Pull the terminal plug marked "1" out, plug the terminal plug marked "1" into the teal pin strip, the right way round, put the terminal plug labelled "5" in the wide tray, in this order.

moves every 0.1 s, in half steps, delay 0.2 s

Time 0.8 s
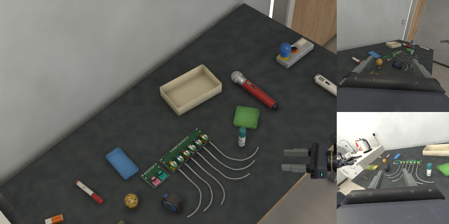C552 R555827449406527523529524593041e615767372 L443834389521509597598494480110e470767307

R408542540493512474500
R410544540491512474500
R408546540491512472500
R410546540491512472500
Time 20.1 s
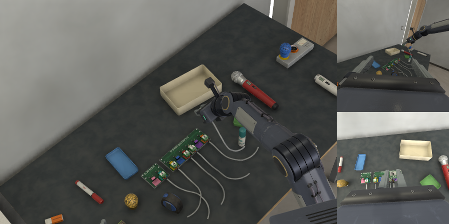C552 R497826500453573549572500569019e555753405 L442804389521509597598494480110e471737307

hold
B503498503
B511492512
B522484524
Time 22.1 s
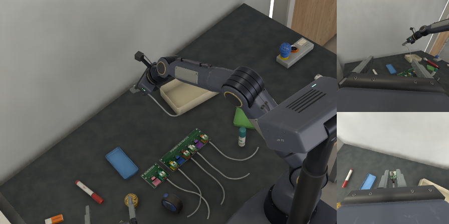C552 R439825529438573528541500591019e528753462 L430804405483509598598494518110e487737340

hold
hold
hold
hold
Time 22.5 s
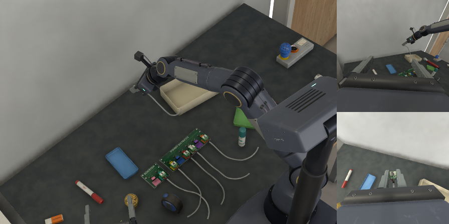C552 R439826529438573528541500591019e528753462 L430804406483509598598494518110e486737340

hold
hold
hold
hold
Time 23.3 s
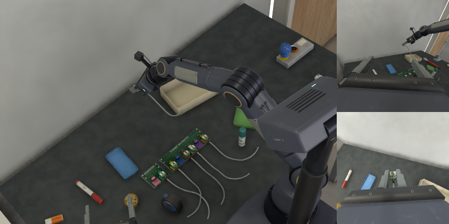C552 R439826529438573528541500591019e528753462 L430804406483509598598494518110e486737340

R504498502
R514500511500496500500
R525500523500492498500
R542502540498488496500
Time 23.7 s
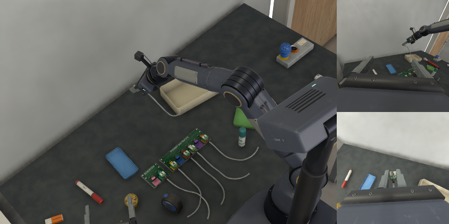C552 R439826530438573527540500592019e528753463 L429804406483509598598494518110e486737340

R554502552498484496500
R563504561498480494500
R565504563498478494500
R565502563498478494500
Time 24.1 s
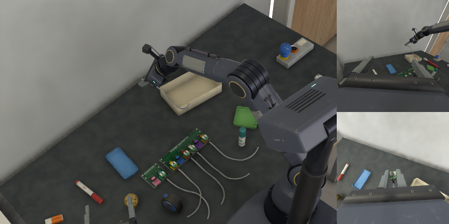C552 R449827540438576520530499595019e534755473 L430804406483509598598494518110e486737340

R565504563498478494500
R563506561498480494500
R563510561498480494500
R558528557498480494500
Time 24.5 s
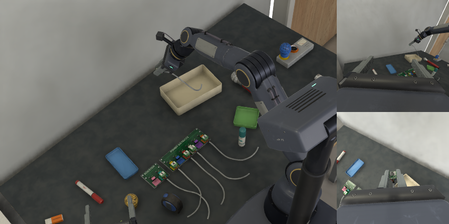C552 R462828553439579510515500599019e540760485 L430804406483509598598494518110e486737340

R546548544498484494500
R527570527498490492500
R511582513500496492500
R502588502500500494500
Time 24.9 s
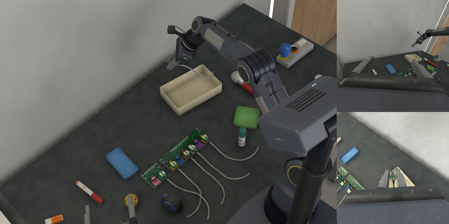C552 R471837563443582502503501600019e541770495 L430804406483509598598494518110e486737340

R500588500500502494500
R498586500500502494500
R498580500500500494500
R500558498
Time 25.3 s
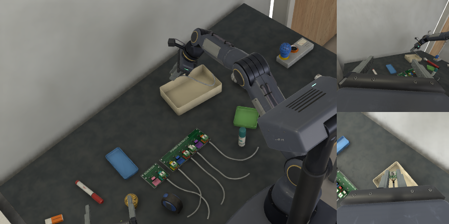C552 R471854564446584502504501600019e539776498 L430804406483509598598494518110e486737340

R502538498502500498500
R502516498
hold
R500498498
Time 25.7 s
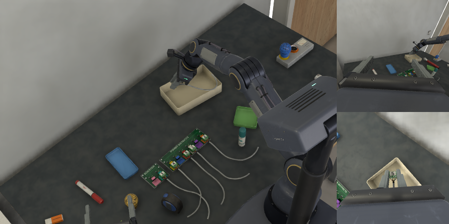C552 R471865564448586502504500600019e536783500 L430804406483509598598494518110e486737340

hold
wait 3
R502496500
hold
hold
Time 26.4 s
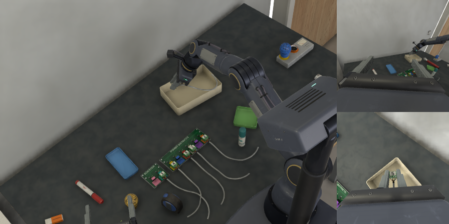C552 R471865564448585502504500600019e536783500 L430804406483509598598494518110e486737340

hold
R502514498
R502532498
R502550498
R500556498
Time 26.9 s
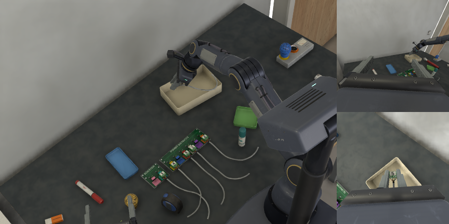C552 R471868564448586502504500600019e536784500 L430804406483509598598494518110e486737340

R502548498
R502536500
R502524498
R500520498
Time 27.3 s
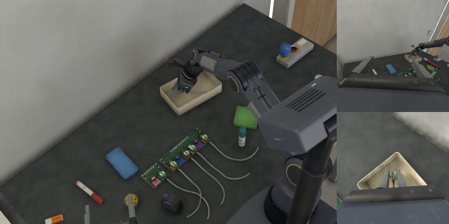C552 R471878564448586502503500600019e535790502 L430804406483509598598494518110e486737340

R502512500
R502504500
hold
hold
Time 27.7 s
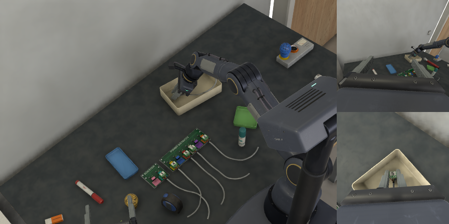C552 R471881564448586502504500600019e535792503 L430804406483509598598494518110e486737340

R500498498500500500513
hold
R502498498
hold
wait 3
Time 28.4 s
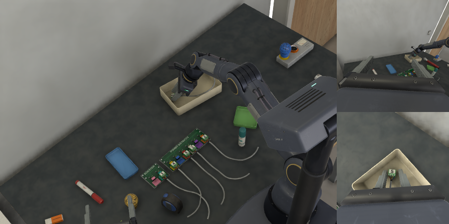C552 R471881564448586502504500600032e535792503 L430804406483509598598494518110e486737340

hold
hold
R502484498
R504466498
R508444498
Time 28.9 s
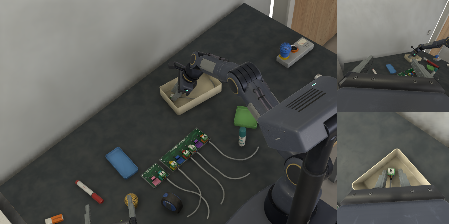C552 R471881564448586502504500600032e535792503 L430804406483509598598494518110e486737340

R512430499
R518422499
R526420497500500504500
R540418498500500510500
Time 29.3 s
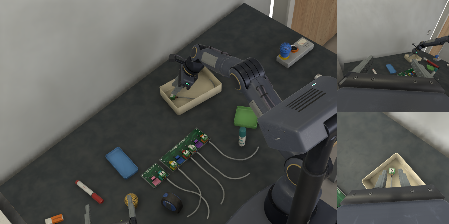C552 R472869564448585502504500600032e536785501 L430804406483509598598494518110e486737340

R548416496499500516500
R554418498501500518500e555444488
R548430496501500516500e549454488
R536450498500498510500
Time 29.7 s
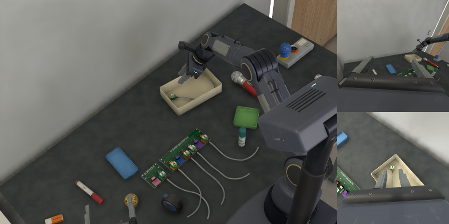C552 R482851563440580503504500600032e548770498 L430804406483509598598494518110e486737340

R522466497500498506500
R512484499500500504500
hold
hold
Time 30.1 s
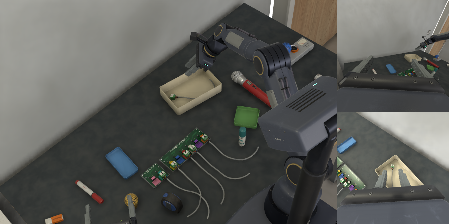C552 R487843563436576503503500600032e553765496 L430804406483509598598494518110e486737340

hold
hold
hold
hold
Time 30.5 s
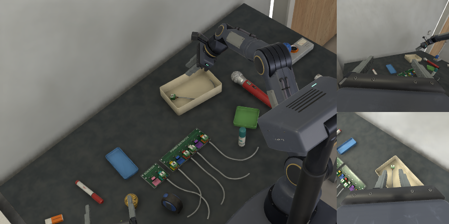C552 R487843563435576503504500600032e554765496 L430804406483509598598494518110e486737340

hold
hold
hold
hold
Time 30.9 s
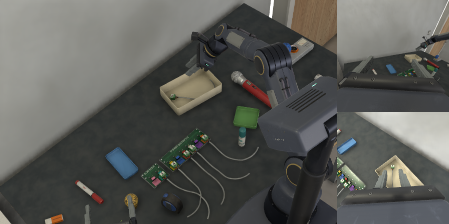C552 R487843563435576503504500600032e554765496 L430804406483509598598494518110e487737340

done
